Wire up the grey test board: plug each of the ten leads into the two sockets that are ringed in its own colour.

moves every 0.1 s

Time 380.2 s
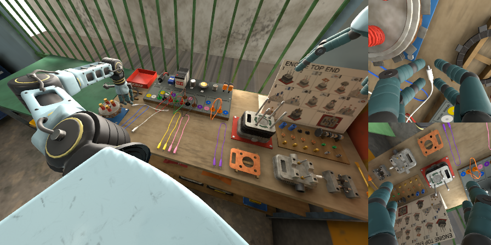C554 R586541318500600500426500567112t519434631i519566631m481566631r481434631e568514249 L414634388498600500489500599013t519515631i519485631m481485631r481515631e402556315 E543554

L508524502
L502515500
L500510498
hold
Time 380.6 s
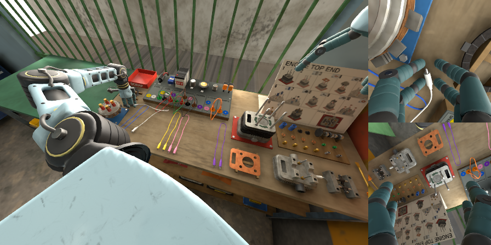C554 R586541318500600500426500567112t519434631i519566631m481566631r481434631e568514248 L415640388498600500489500599013t519515631i519485631m481485631r481515631e404555318 E543554

hold
hold
Lt500494500i500505500m500504500r500495500
hold
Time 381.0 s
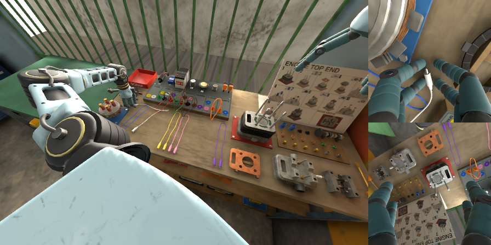C554 R586541318500600500426500567112t519434631i519566631m481566631r481434631e568514249 L415640388499600500489500599008t519512631i519487631m481487631r481514631e404555318 E543554

Lt500494500i500505500m500505500r500495500
Lt500494500i500505500m500505500r500495500
Lt500495500i500505500m500499500r500499500
Lt500499499i500502499m500502499r500497499
